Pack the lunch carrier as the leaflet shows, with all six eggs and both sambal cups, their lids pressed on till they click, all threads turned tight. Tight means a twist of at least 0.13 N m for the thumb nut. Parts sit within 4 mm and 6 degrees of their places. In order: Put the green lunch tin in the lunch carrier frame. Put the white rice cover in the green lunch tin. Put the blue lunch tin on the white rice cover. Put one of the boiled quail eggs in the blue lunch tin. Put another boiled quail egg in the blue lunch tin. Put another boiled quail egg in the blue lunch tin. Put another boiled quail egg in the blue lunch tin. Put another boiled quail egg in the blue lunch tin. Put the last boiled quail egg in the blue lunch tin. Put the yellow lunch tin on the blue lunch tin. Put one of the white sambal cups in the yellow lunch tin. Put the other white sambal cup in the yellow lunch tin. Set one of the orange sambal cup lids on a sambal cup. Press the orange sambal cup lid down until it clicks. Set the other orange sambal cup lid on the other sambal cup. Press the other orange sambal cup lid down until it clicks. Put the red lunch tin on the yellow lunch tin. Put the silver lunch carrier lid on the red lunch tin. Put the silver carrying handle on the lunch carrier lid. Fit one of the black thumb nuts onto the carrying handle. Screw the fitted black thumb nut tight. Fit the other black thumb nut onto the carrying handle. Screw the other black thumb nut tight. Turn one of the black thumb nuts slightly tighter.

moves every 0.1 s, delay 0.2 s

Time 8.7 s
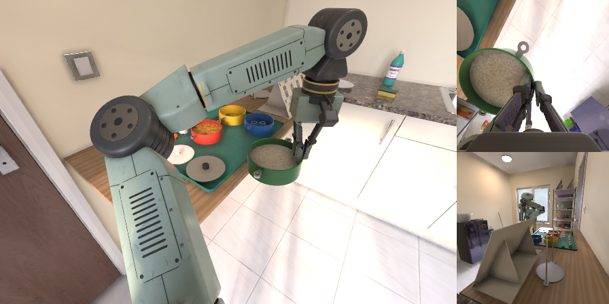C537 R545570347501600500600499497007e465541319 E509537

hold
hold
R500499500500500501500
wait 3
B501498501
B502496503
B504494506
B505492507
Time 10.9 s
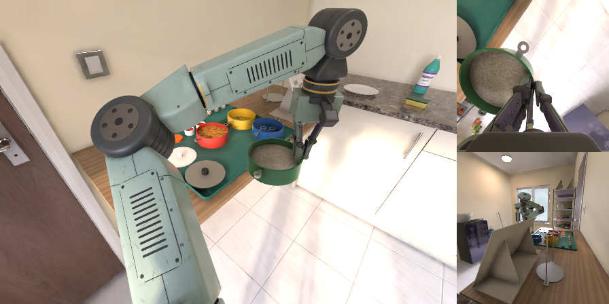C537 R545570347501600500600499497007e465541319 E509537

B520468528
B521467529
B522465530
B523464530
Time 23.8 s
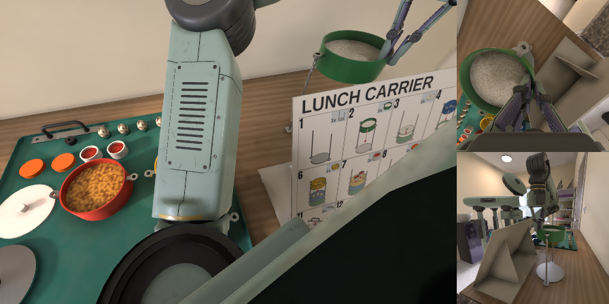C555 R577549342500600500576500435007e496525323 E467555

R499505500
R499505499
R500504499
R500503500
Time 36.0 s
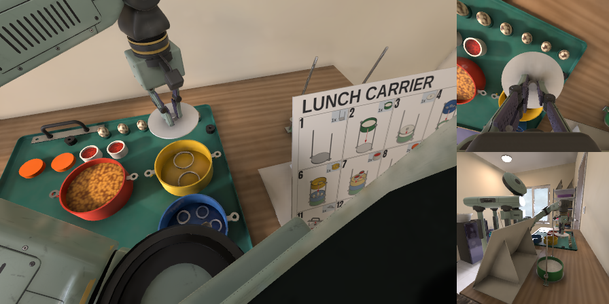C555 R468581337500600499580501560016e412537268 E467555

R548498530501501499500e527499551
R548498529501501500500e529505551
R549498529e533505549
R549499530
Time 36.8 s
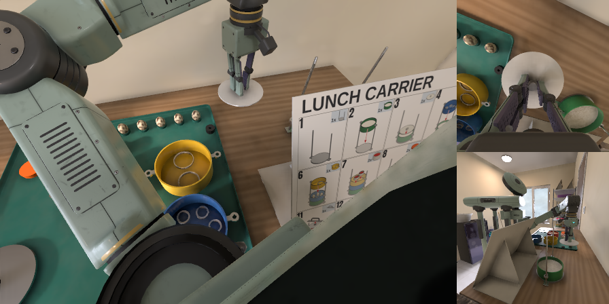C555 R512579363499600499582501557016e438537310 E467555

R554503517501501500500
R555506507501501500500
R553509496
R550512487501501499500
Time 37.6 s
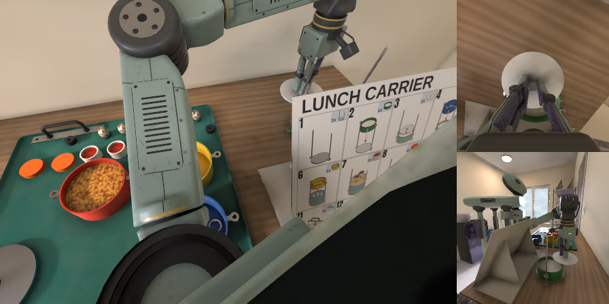C555 R553585367500600500583500556016e473538328 E467555

R508502497
R503501499
hold
hold
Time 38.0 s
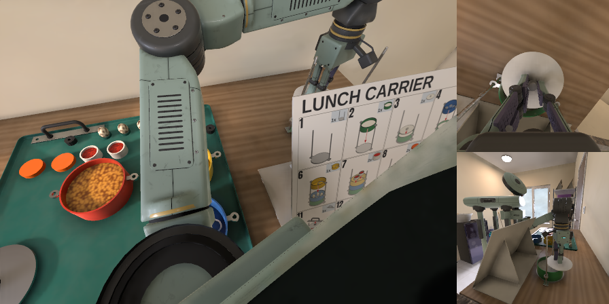C555 R563587363500600500583500556016e479538330 E467555

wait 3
R502500490500501500500e499502501
R504501481e499508504
R506503476500501501500e499508503
R506506476
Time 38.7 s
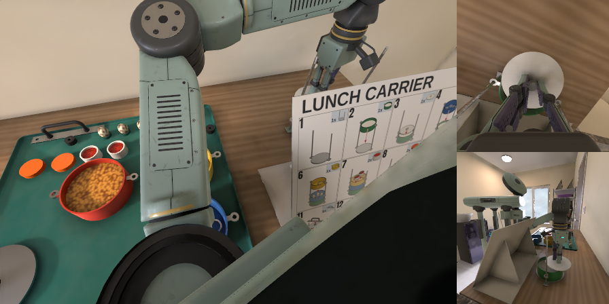C555 R563587362500600500583500555016e479539330 E467555

R504512484
R502518493
R500518499
R500512500
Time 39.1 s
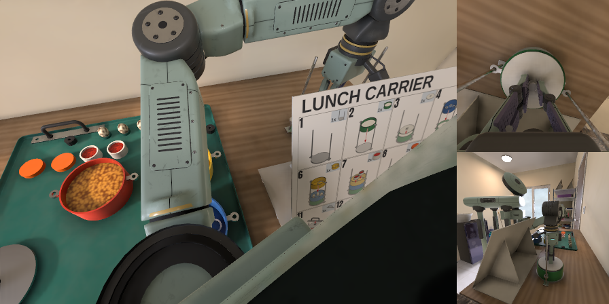C555 R565591353499600500584501555016e479541331 E467555

R500505500
hold
hold
hold
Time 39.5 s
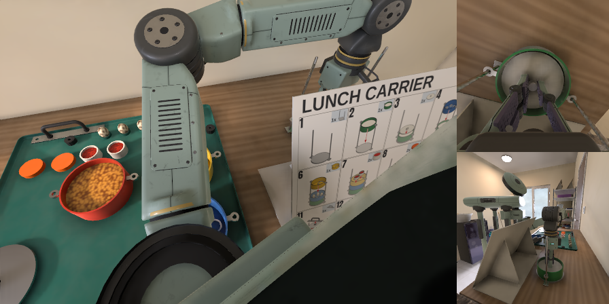C555 R565596352499600500584501555016e478544332 E467555

hold
R500500500500500500514
hold
hold
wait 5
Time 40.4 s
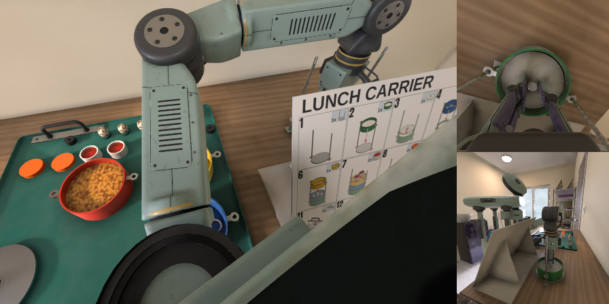C555 R565596352499600500584501555026e478544332 E467555

R500494500
R500484500
R498474504500501500500
R494468512500503500500
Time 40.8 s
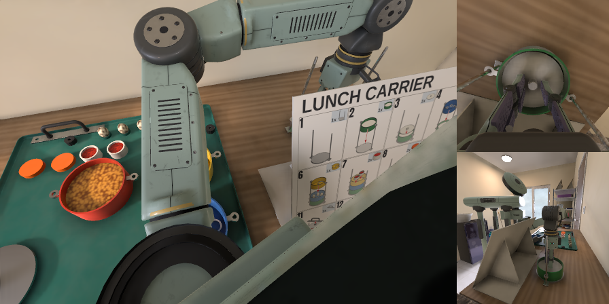C555 R565595352499600500584501555030e478543332 E467555

R488468519500507500500
R482472525500509500500
R473474521500511500510
R464475508500512500500
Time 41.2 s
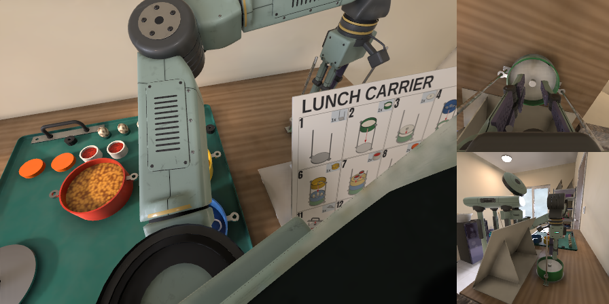C555 R562581358500600500587500549030e478539330 E467555

R458476493500513500500
R454477482500513500500
R455484473500513501500
R456493468500514501500
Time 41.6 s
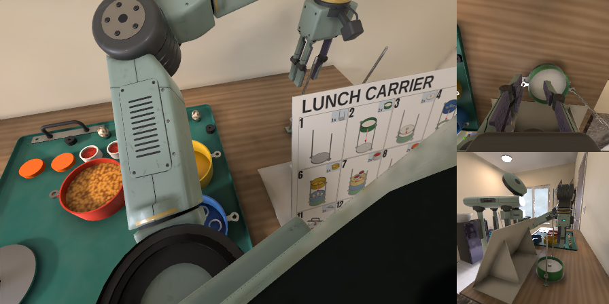C555 R548572361500600500594500535040e469537327 E467555

R457502463500515500500
R459509461499515500500
R462515460499516501500e458515479
R464519460499516501500e459508472
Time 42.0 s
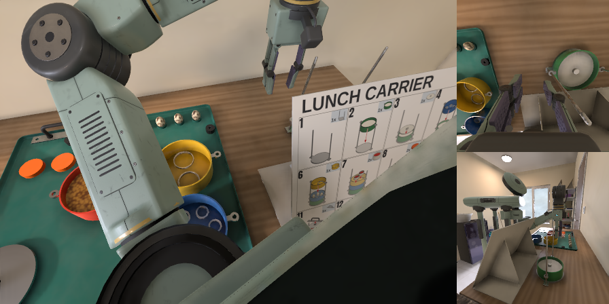C555 R530568348500600501599499515040e449538319 E467555

R467521460499515501500e461509471
R470522462499514500500e465508469
R477519470498512500500e473504471
R485513480498508500500e483503480
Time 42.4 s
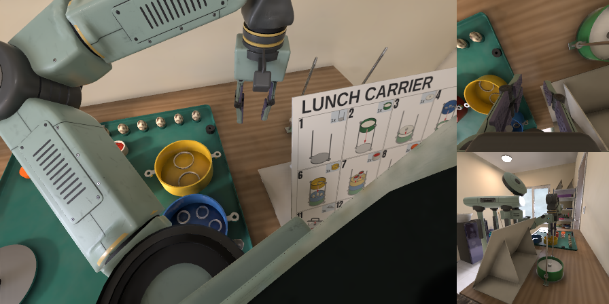C555 R513576330500600502599500489040e432543308 E467555

R492507488499504500500
hold
hold
R500501500
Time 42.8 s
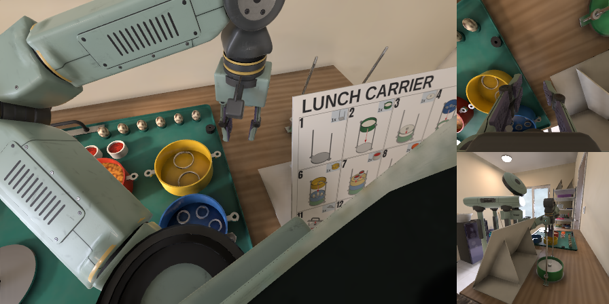C555 R507581322501600501598500479040e423545299 E467555

hold
B496500505
B484501518
B467503536
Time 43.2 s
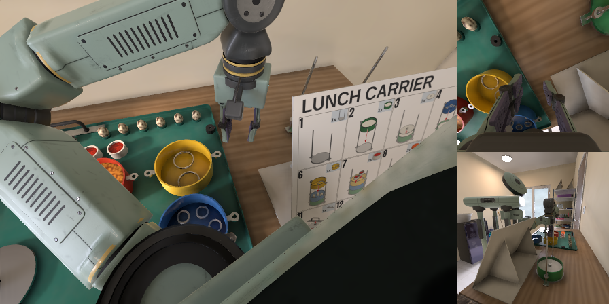C555 R507581322500600500598500479040e423545299 E467555

B454503550
B449503555
B453503552
B464503540
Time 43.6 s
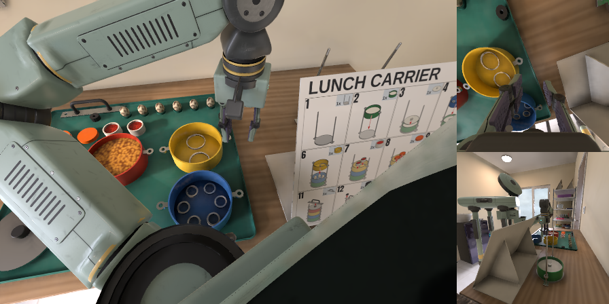C555 R507581322500600500598499480040e423545299 E467555

R500500501 B480501522
hold
hold
hold
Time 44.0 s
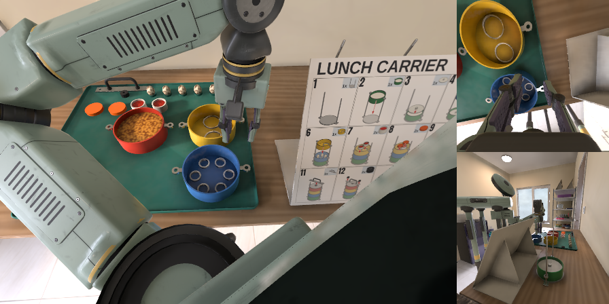C555 R507581322501600501598500480040e423545300 E467555

hold
hold
hold
R499500500500496500482
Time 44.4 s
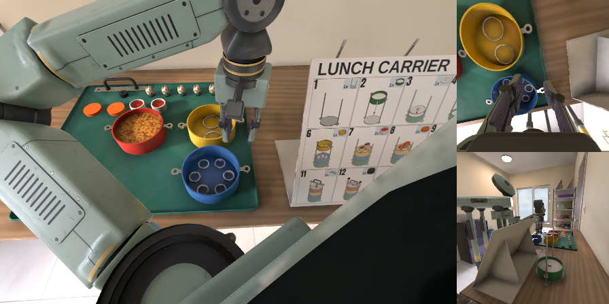C555 R507581322500600500598500480040e423545300 E467555

R497500500500492500500
R495501499500487500500
R493502499500483500500
R492502499500480500500
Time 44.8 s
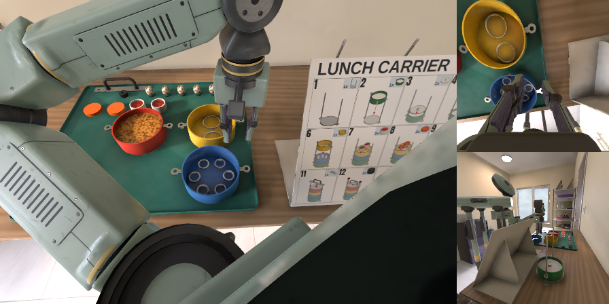C555 R506581322500600500599500487029e422544298 E467555

R493501500500480500500
R493501500500480500500
R493502499500480500500
R493502499500480500500
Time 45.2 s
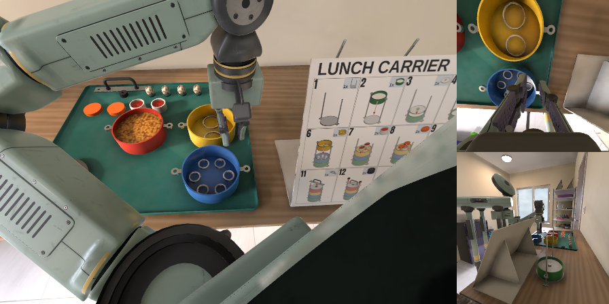C555 R503581322500600500599500516022e420542293 E467555

R493501499500481500500
R493501500500481500500e497489484
R493502500500480500500e497491485
R492502499500480500500e496503494
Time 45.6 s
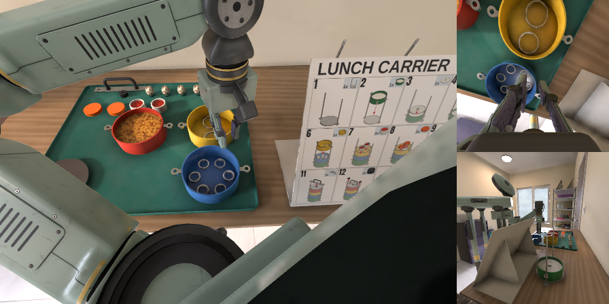C555 R500582321500600500590500543022e418538287 E467555

R493501499500480500500e495507497
R493501500500480500500
R493501500500480500500
R493502499500481500500e497498490
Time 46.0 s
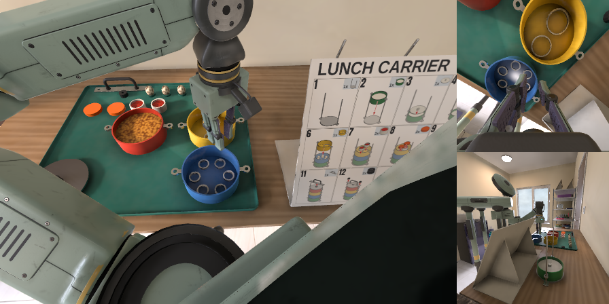C555 R497583321500600500573500568022e417538283 E467555

R492502499500481500500e495508497
R492502500500481500500e495506496
R493501500500480500500
R493501499500480500500
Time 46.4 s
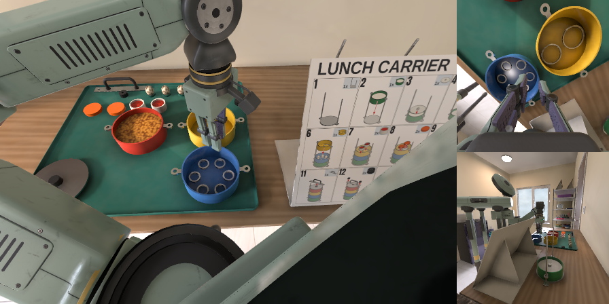C555 R494584321500600500551499586022e415538279 E467555

R493501499500480500500e497501492
R493502499500480500500e496508498
R493502500500480500500e497504495
R493501499500480500500
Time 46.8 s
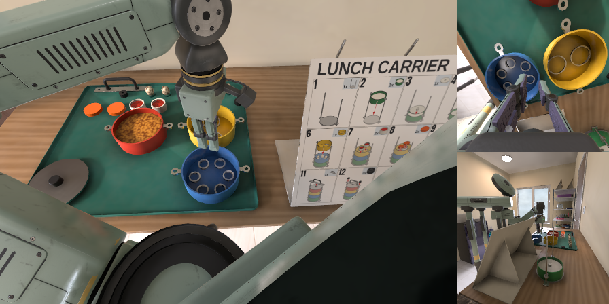C555 R491584321500600500523500597022e414537275 E467555

R493501499500481500500
R493501499500481500500e496505496
R493502500499480500500e495508499
R493502500499480500500e498501494
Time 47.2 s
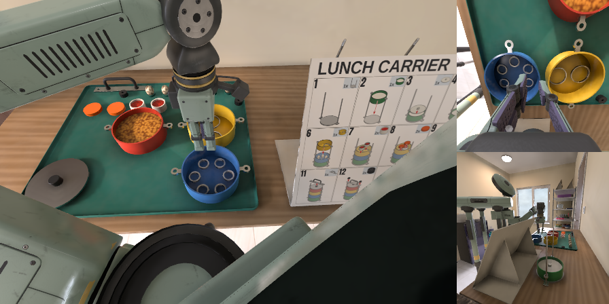C555 R488585320500600500494500600022e413536271 E467555

R493501500500481500500
R493501499500481500500e498497489
R492502499500481500500e497506497
R493502499500481500500e497506497
